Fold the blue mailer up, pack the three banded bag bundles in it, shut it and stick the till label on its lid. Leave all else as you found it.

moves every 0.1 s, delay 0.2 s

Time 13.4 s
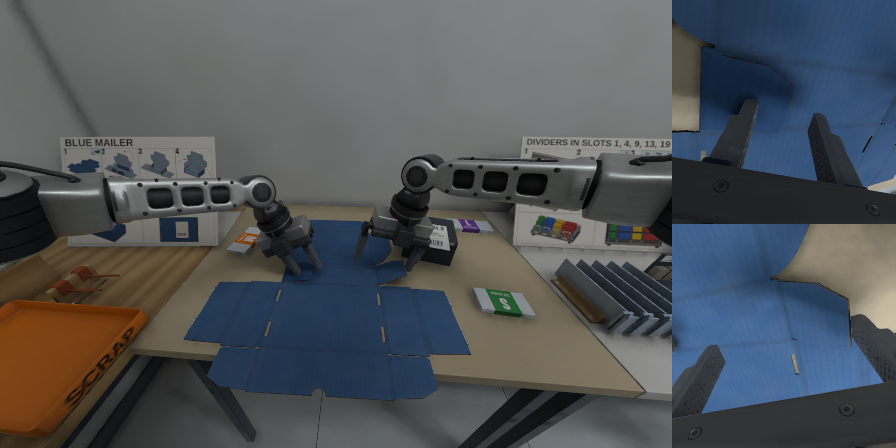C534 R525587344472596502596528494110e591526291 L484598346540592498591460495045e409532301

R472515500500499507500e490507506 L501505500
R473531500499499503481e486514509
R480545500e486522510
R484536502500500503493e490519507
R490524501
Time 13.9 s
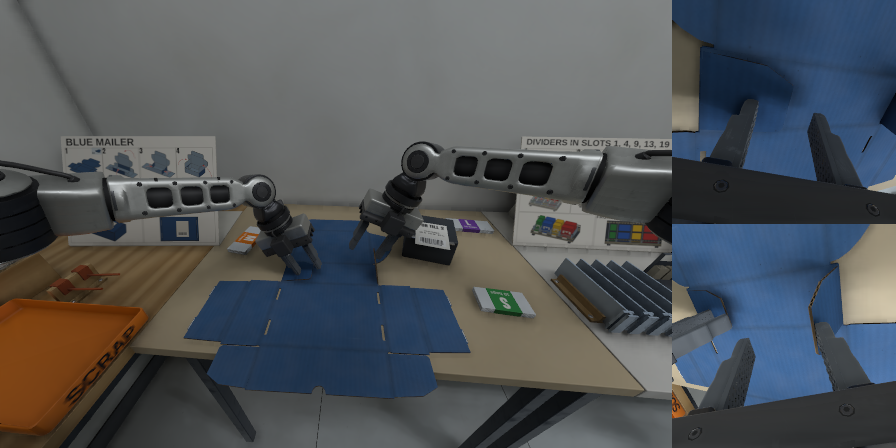C534 R514589344462592502592538494053e586530294 L484597346540591498591459494044e409531300

R495517500
R499509500
R500494500 L500494500
R501474500 L499474500
R505457498 L496456498e494478494
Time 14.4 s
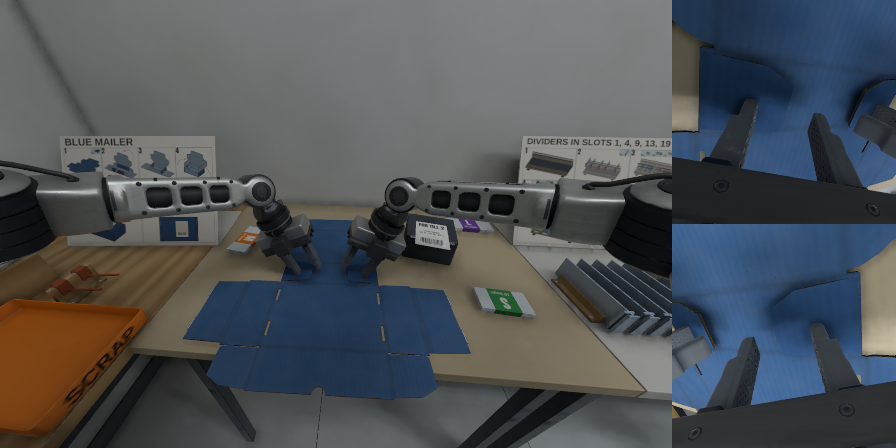C534 R510597344460591503591540495045e584533296 L484597346540591498591460495045e409531300

R509452493 L491452493
R516464484500500498500e517477488 L482465485500500502500
R525481473500500494500e523478483 L472482476500500506500
R529496464499500491540 L468496468500500509540
R527506460499500490540 L470505463500500510540
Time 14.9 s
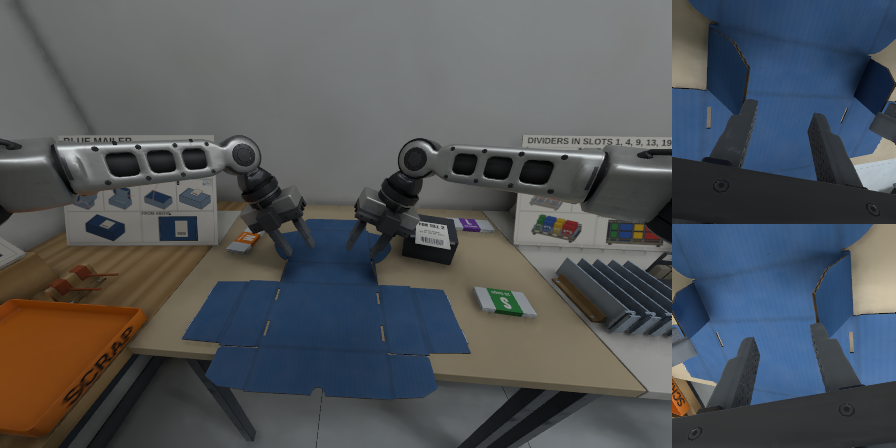C534 R515578339462592503592539494046e592521289 L478578341539592498592461494045e401521294

R520511458499500490540 L476511459500500510540
R513515456499500490529 L483515456500500510525
R508517454499500490500e504492494 L488518455500500511500e490495488
R506518454499500489500e500491497 L490518456500500511500e494494492
R505518454499499489500e496492501 L491518455500501510500e496496494
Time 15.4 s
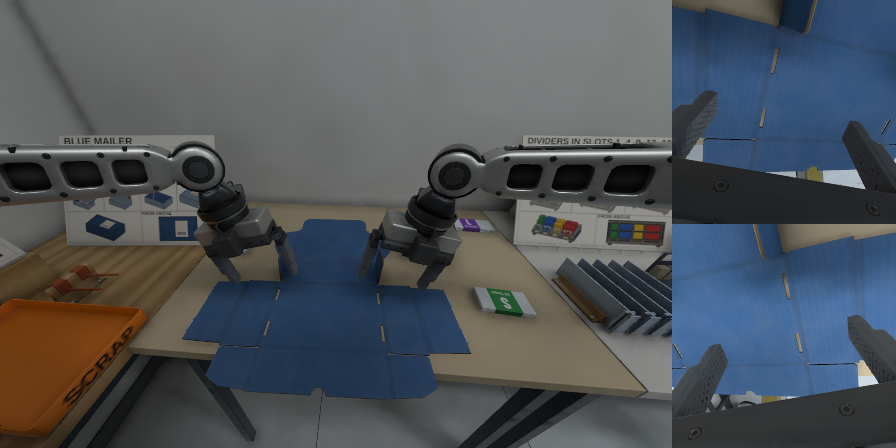C534 R526582317479598502597521494110e601517282 L465582320522598499597478495110e391519284

R504518454499499490500e492495504 L491518455500500510500
R504514465499500492500e493496504 L493514465500500508500
R502507483 L497507483
L499502496
hold
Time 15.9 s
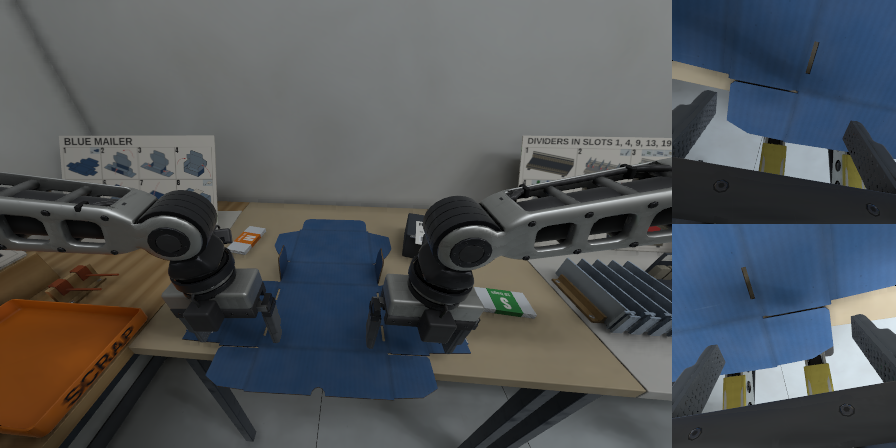C534 R528591295496600501600504494110e598514283 L460591299505600500600495494110e390517283

R500500500
R498508500 L500508500
R495521500 L499521500
R494527500 L499527500
R496523500 L500523500
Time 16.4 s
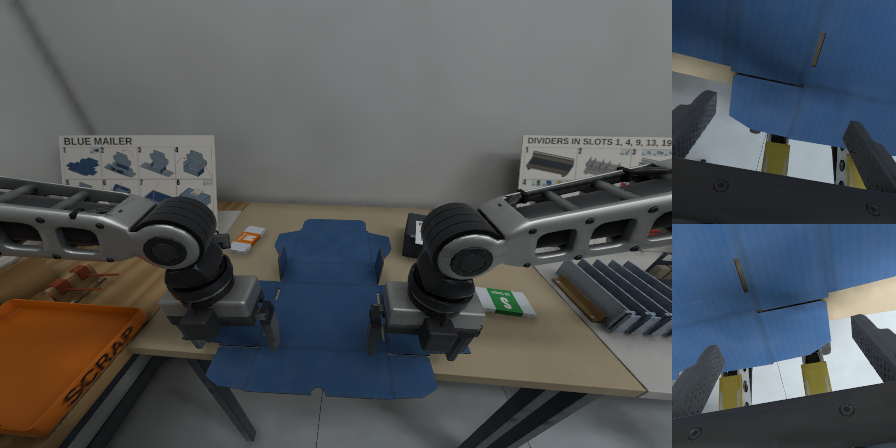C534 R527593295496600500600504494110e597516285 L460593299505600500600495494110e390519284

R497514500 L503514500
R495506500 L507506500
R493503501500500500500 L509499500
R494504501500500499500 L507493500
R496504500500500499500 L505483500500500493500
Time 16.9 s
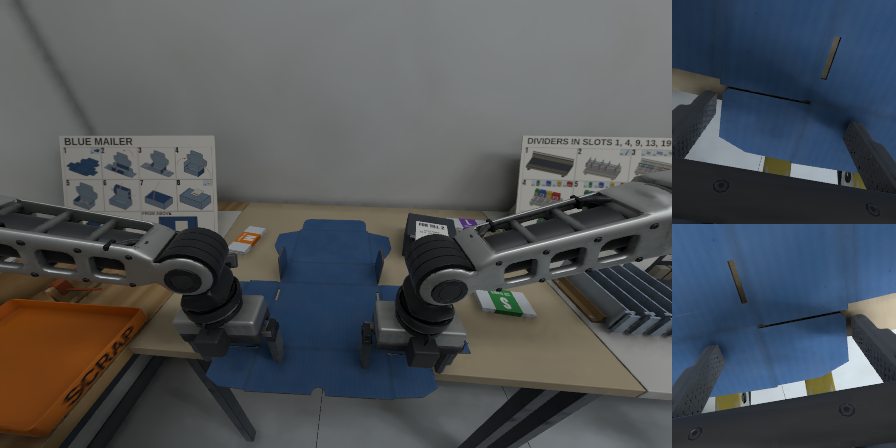C534 R525601295497600500600503494110e593520289 L461601299503600500600497494110e393522287

L507473500500500486500
L511468500499501481500
L515467500499501479500
L519474500499500480487e484503480
L521485499499500483500
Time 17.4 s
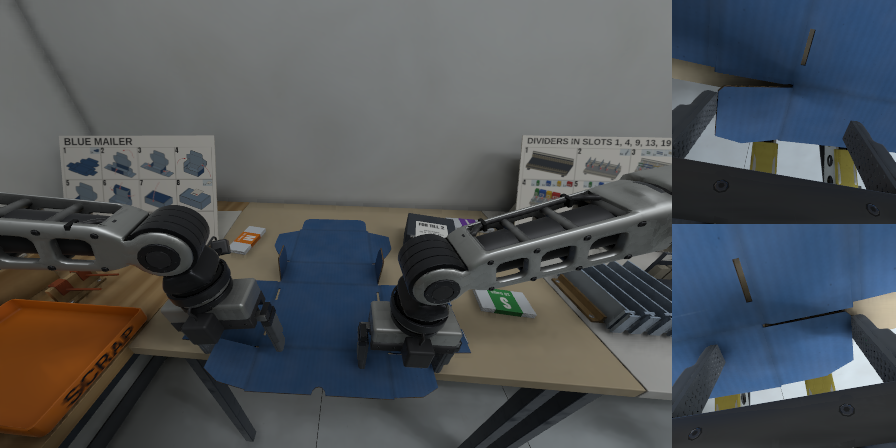C534 R525601295498600500600502494110e592520289 L464590299521598499598479494110e384522277

L526500499499501487474
L528515499499501491500
L527530499499501494481
L521529500500500496500
R499503500500500500500 L514524499501500498492
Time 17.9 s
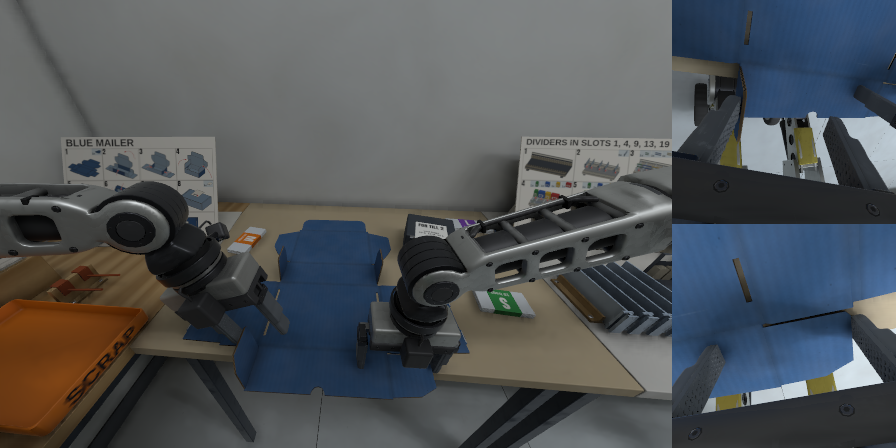C534 R524601295498600500600502494110e592520289 L474587298538592497592462494058e386523280

R499502500500500501500 L509523500
R499501500500500502500 L505517500500500499500e506504507
R498502500 L502508500
R498499501
R497493500500500502500
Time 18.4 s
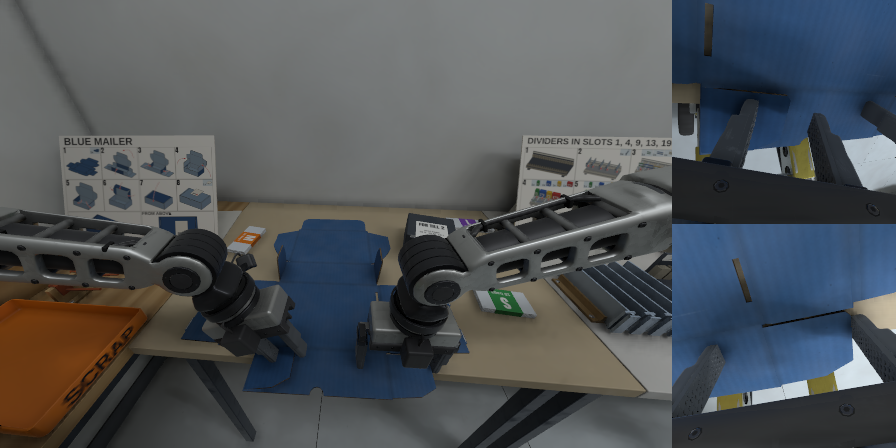C534 R524601295497600501600503494110e593520289 L480597298540592498591460494044e390526286

R496483501500500507500e513492490
R494473501500500514500
R491468501501500518500
R486467501501500520500
R482473501501499519487
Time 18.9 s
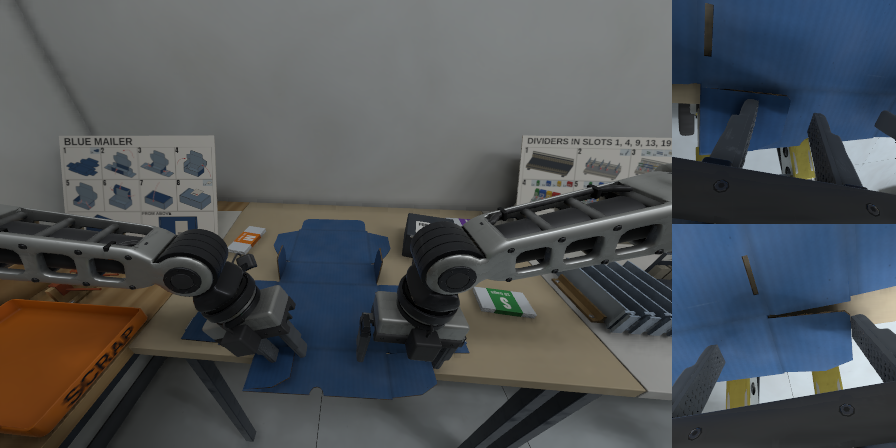C534 R523593295485599501599515493110e601518282 L480597298540592498592460494045e390526286

R479484501501499516500
R475498501501500512469
R472514501500499508500
R476520502500499504480
R482523502e482507516
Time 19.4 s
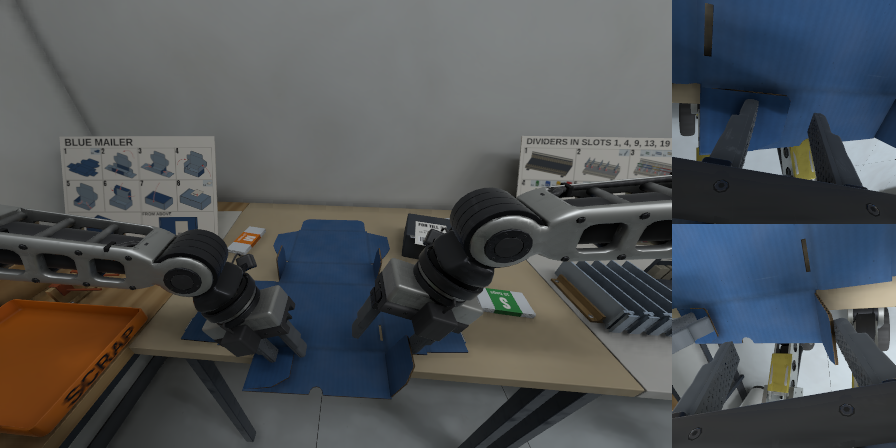C534 R514585296462592503592538494073e603521281 L480597298540592498592460494044e390526286

R486525501500500501492
R491524500
R495518500
hold
R500493501 L501493500
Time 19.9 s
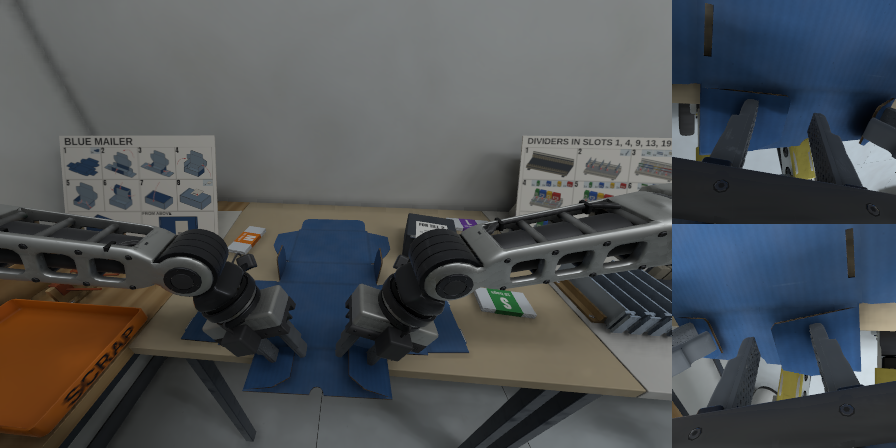C534 R506597296460592502591540495045e596525288 L480597298540592498592460494045e390526286

R501473501 L500473500
R506456503 L496456504
R512453507500500499500 L489452508500500501500
R520465516500500496500e511482486 L481465518500500505500
R530483525500500491500 L472483528500500509500
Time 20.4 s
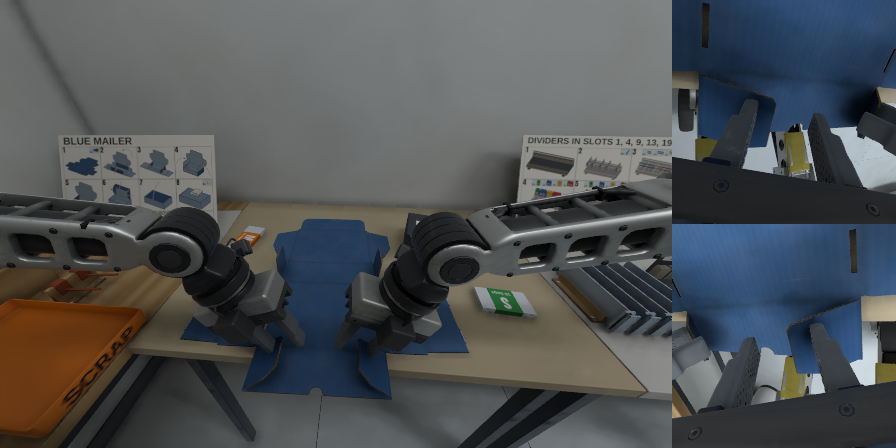C534 R508584297460592502591540495045e600519283 L479584299540592498591460494045e387521281

R538499529499500488540 L465499533500500511540
R541510528499500488540 L462510532501500512540e500498499
R542516524500500487540 L460517527501500513540
R543521519500500487525 L459521523501500513525
R543524516499500487500 L459524520501500513500
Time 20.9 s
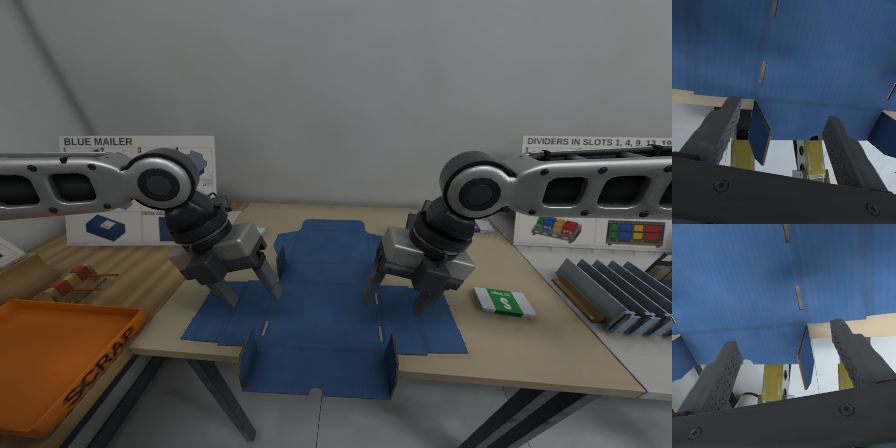C534 R526581310476597501597524494099e604518279 L462580314524597499597476494096e386519279

R543525515499500487500e503504498 L459525519501500513500
R533519512500500490500e502501498 L467519515501500511500
R516509506 L484509507
L497502502
L500500500
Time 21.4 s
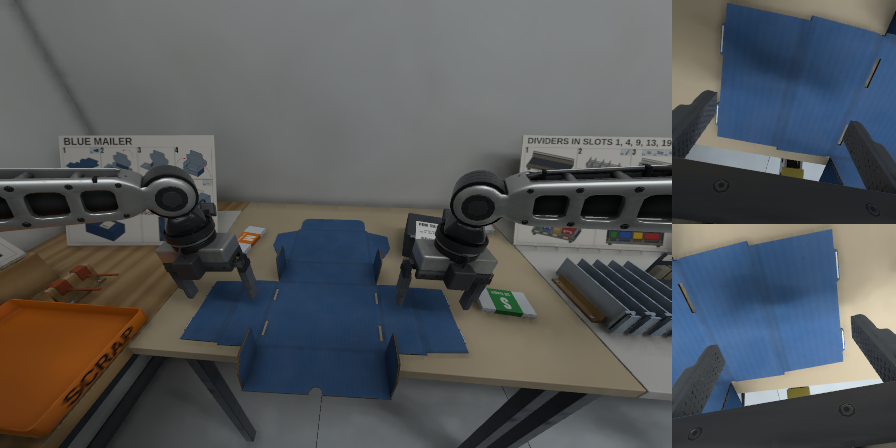C534 R546591317497600500600503494110e606519278 L443591323503600500600497494110e386522279

hold
hold
hold
R499500499
hold
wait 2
